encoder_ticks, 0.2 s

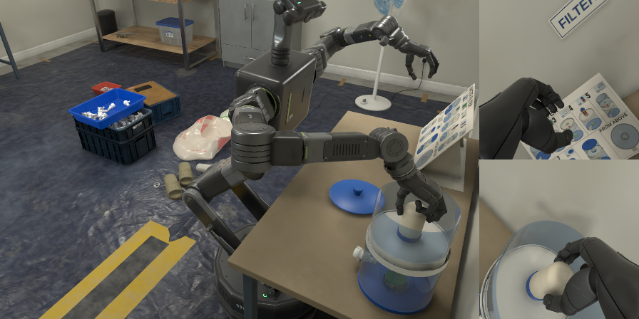R joints 123 58 -116 103 -95 53 -148, 540 -270 274, -1 -1 -100, 97 26 -1, 51, tips 15 13 125, 23 79 125, 6 80 125, -10 41 66, -22 39 59. L joints 110 98 -78 130 -105 64 -144, 412 390 376, 35 -1 -94, -94 0 -35, 38, tips 15 -21 124, 21 -73 125, 4 -74 125, -12 -73 122, -28 -76 109. Torso joints 249. Base. Camera 558 -1103 940, -45 70 -56, 85 52 -3
3448,2711,728,3216,970,2656,366,51,15,13,125,23,79,125,6,80,125,-10,41,66,-22,39,59,3296,3161,1165,3524,851,2776,410,38,15,-21,124,21,-73,125,4,-74,125,-12,-73,122,-28,-76,109,249,0,0,2048

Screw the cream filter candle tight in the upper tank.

3446,2712,729,3216,969,2655,368,44,15,16,125,23,76,125,6,77,125,-10,41,66,-22,39,59,3296,3161,1165,3524,851,2776,410,37,15,-21,124,21,-73,125,4,-74,125,-12,-73,121,-28,-76,109,249,0,0,2048
